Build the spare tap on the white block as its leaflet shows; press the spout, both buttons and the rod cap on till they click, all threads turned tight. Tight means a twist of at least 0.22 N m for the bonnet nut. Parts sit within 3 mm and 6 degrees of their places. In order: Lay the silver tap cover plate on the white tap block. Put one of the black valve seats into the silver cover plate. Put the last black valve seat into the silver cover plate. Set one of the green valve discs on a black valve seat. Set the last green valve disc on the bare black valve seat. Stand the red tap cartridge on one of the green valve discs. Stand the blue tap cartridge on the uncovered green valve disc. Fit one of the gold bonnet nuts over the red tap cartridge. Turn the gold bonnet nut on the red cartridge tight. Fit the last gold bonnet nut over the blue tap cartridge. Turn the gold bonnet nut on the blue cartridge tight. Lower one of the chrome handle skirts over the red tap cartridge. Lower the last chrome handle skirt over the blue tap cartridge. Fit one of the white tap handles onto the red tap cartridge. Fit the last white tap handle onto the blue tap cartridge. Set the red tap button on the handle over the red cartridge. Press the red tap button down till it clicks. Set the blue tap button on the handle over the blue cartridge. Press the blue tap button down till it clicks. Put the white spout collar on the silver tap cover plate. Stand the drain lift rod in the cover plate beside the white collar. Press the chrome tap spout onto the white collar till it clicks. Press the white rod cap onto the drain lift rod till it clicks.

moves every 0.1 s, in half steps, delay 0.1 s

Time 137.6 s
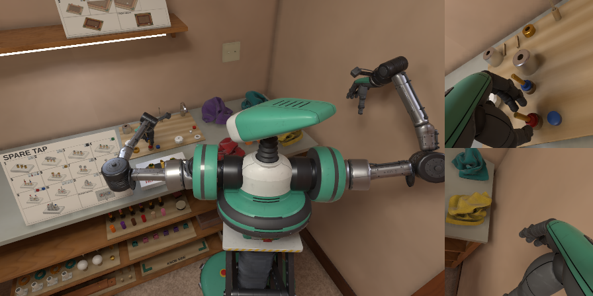C541 R632633471500600500502500600096t515488623i521606624m504606625r487607622l472604602e661641391 L406716511500600500561500421028t516474624i524432625m506431625r490460566l479461559e409667405

L500518500
L500512500
hold
hold
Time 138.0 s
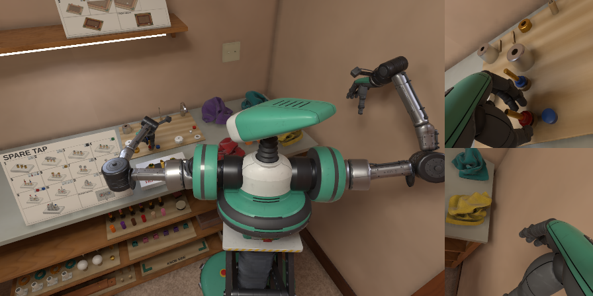C541 R632633471500600500502500600096t515488623i521606624m504606625r487607622l472604602e661641391 L406720511500600500561500421028t516474624i524432625m506431625r490460566l479461559e409667406

hold
Lt499495500i500504500m500504500
hold
Li500504500m500504500
Lt500496500i500504500m500504500
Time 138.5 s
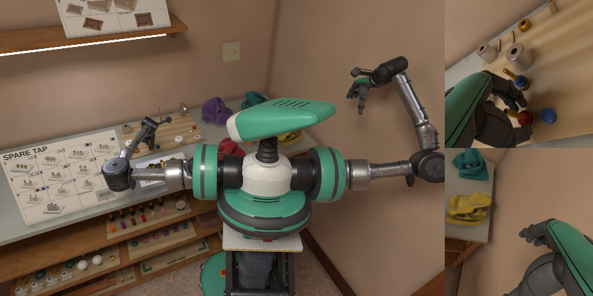C541 R632633471500600500502500600096t515488623i521606624m504606625r487607622l472604602e661641391 L406720511500600500561500421022t515471624i524434625m506434625r490460566l479461559e409667406

Lt500496500i500504500m500504500
Lt500496500i500504500m500504500
Lt500496500i500504500m500505500
Lt500498500i500504500m501500500
